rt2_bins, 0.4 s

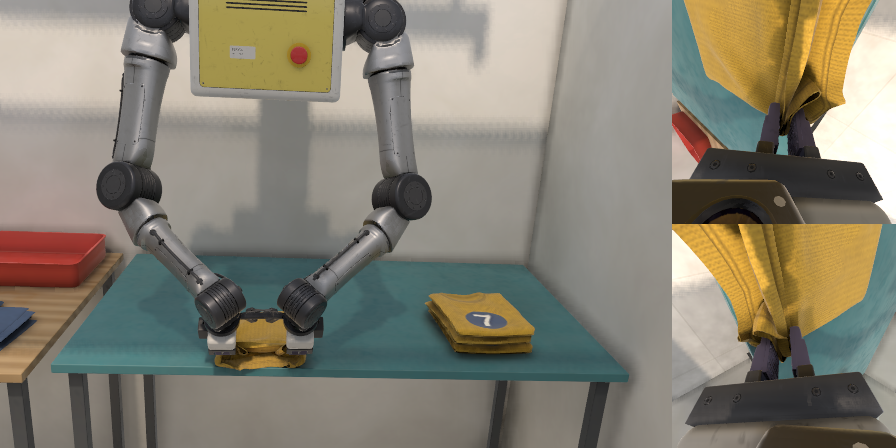R -161 -82 42, 58 3 -82, 81 5 58, 17. L -173 72 42, 57 3 -82, -82 -5 -57, 14. Base. Camera -1335 -83 668, 96 -6 -29, -4 -100 5

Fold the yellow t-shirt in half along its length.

0 125 128 130 128 128 128 200 125 128 130 128 128 128 198 128 128 128
